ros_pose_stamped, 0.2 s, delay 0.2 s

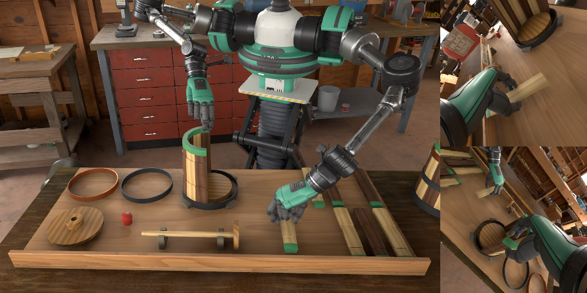R 472 -75 980, 5 -3 -100, 76 65 2, 32, tips 15 23 124, 24 70 126, 6 70 125, -10 40 66, -21 39 60. L 583 228 814, 3 0 -100, -40 92 -1, 29, tips 14 -25 124, 23 -68 126, 6 -68 125, -10 -41 57, -22 -41 51. Base. Camera 1251 368 1440, -76 -39 -52, -45 90 -1
right_pose: {position: {x: 0.4715, y: -0.0754, z: 0.9802}, orientation: {x: 0.419, y: 0.908, z: -0.005, w: 0.031}}
right_gripper: {position: 0.0321}
right_thumb: {thumb_x: 0.0154, thumb_y: 0.0233, thumb_z: 0.1239}
right_index: {index_x: 0.0236, index_y: 0.0704, index_z: 0.1257}
right_middle: {middle_x: 0.0062, middle_y: 0.0704, middle_z: 0.1252}
right_ring: {ring_x: -0.0099, ring_y: 0.0402, ring_z: 0.0663}
right_little: {little_x: -0.0213, little_y: 0.0391, little_z: 0.0598}
left_pose: {position: {x: 0.5833, y: 0.2280, z: 0.8135}, orientation: {x: -0.203, y: 0.979, z: -0.003, w: 0.017}}
left_gripper: {position: 0.0285}
left_thumb: {thumb_x: 0.0141, thumb_y: -0.0246, thumb_z: 0.1240}
left_index: {index_x: 0.0232, index_y: -0.0679, index_z: 0.1256}
left_middle: {middle_x: 0.0064, middle_y: -0.0683, middle_z: 0.1249}
left_ring: {ring_x: -0.0103, ring_y: -0.0413, ring_z: 0.0568}
left_little: {little_x: -0.0217, little_y: -0.0412, little_z: 0.0510}
base: {forward: 0.0000, left: 0.0000, turn_left: 0.000}

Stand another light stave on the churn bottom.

right_pose: {position: {x: 0.4751, y: -0.0391, z: 1.0104}, orientation: {x: 0.518, y: 0.855, z: -0.002, w: 0.017}}
right_gripper: {position: 0.0323}
right_thumb: {thumb_x: 0.0155, thumb_y: 0.0233, thumb_z: 0.1244}
right_index: {index_x: 0.0232, index_y: 0.0706, index_z: 0.1256}
right_middle: {middle_x: 0.0060, middle_y: 0.0706, middle_z: 0.1252}
right_ring: {ring_x: -0.0100, ring_y: 0.0406, ring_z: 0.0664}
right_little: {little_x: -0.0206, little_y: 0.0391, little_z: 0.0598}
left_pose: {position: {x: 0.5357, y: 0.2022, z: 0.8795}, orientation: {x: -0.070, y: 0.977, z: -0.053, w: 0.193}}
left_gripper: {position: 0.0139}
left_thumb: {thumb_x: 0.0160, thumb_y: -0.0466, thumb_z: 0.1180}
left_index: {index_x: 0.0218, index_y: -0.0558, index_z: 0.1225}
left_middle: {middle_x: 0.0060, middle_y: -0.0582, middle_z: 0.1211}
left_ring: {ring_x: -0.0105, ring_y: -0.0415, ring_z: 0.0567}
left_little: {little_x: -0.0213, little_y: -0.0412, little_z: 0.0507}
base: {forward: 0.0000, left: -0.0001, turn_left: 0.000}
